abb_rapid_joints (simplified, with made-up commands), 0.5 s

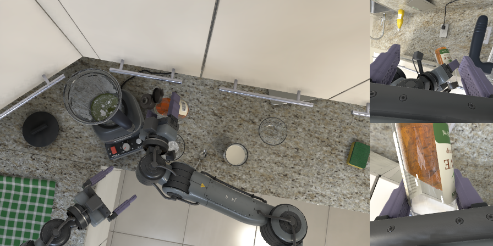R joints 67 29 -75 82 8 -82 39, 754 -227 434, 81 -49 -32, 23 77 -59, 63. L joints 100 35 -121 98 0 11 90, 582 -23 399, 28 -85 -44, 95 31 0, 94. Torso joints 756. Base. Camera 551 -191 1386, 13 -7 -99, -37 -93 1
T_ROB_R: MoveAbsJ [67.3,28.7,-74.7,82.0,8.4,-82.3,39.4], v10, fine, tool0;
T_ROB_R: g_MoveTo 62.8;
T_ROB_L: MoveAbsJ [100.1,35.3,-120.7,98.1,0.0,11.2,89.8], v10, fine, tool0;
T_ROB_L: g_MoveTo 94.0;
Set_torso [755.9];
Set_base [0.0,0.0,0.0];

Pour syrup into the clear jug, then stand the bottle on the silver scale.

T_ROB_R: MoveAbsJ [57.3,35.6,-71.2,86.9,18.7,-72.0,50.9], v150, fine, tool0;
T_ROB_R: g_MoveTo 57.6;
